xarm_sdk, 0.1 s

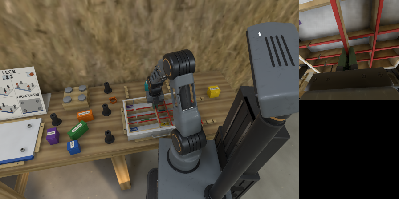R 209 -330 85, -1 3 -100, -97 -25 0, 4. Base. Camera 192 444 957, 4 -69 -73, -100 -5 -1
arm.set_servo_cartesian([208.8, -330.4, 85.4, 180.0, 1.8, -75.6])
arm.set_gripper_position(40)
base.move(0.0, 0.0, 0.0)

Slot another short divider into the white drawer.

arm.set_servo_cartesian([208.9, -330.8, 80.3, 179.9, 2.5, -75.6])
arm.set_gripper_position(4)
